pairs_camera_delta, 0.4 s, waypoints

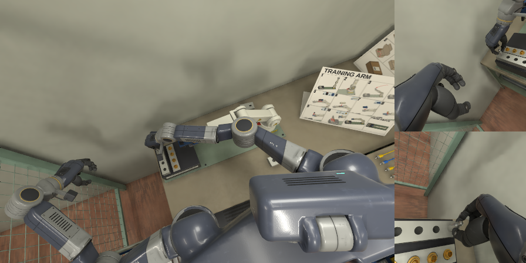R -207 86 998, 10 40 91, -98 -12 16, 3, tips 16 34 124, 16 58 125, 7 45 63, -10 43 56, -22 41 51. L -420 170 756, 12 39 91, -9 92 -39, 34, tips 15 -22 124, 24 -71 125, 6 -71 125, -10 -40 66, -21 -39 60. Base. Camera 1065, -13 -39 -91

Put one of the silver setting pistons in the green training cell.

R: position x=+1 y=+3 z=+8 grip=-3 thumb thumb_x=+1 thumb_y=+10 thumb_z=-3 index index_x=+1 index_y=-9 index_z=-3 ring ring_x=+0 ring_y=+0 ring_z=+0 little little_x=+0 little_y=+0 little_z=+0 | L: position x=+0 y=+0 z=+0 grip=+1 thumb thumb_x=+0 thumb_y=+0 thumb_z=+0 middle middle_x=+0 middle_y=+0 middle_z=+0 ring ring_x=+0 ring_y=+0 ring_z=+0 little little_x=+0 little_y=+0 little_z=+0 | base forward=+0 left=+0 turn_left=+0.0
